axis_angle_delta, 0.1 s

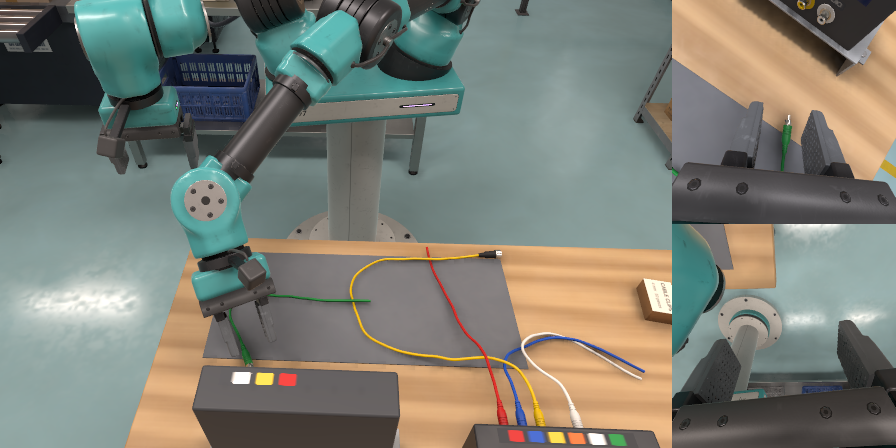R 544 -394 978, 0 0 -100, 0 -100 0, 94. L 798 -271 864, 65 20 -74, 30 -96 -1, 39. Camera 1145 -199 1425, -69 8 -72, 12 99 0

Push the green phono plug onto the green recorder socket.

right position: 0.0 0.0 0.0
left position: -0.4 -1.3 -1.6; rotation: 0.42 -0.85 -0.31 0.1
